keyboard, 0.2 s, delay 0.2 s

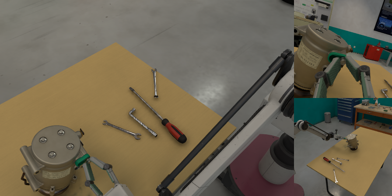R -150 654 326, -62 -13 77, 74 -41 52, 12. Camera 1580, 1 76 65, 100 -1 0

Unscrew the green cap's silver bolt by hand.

> z15
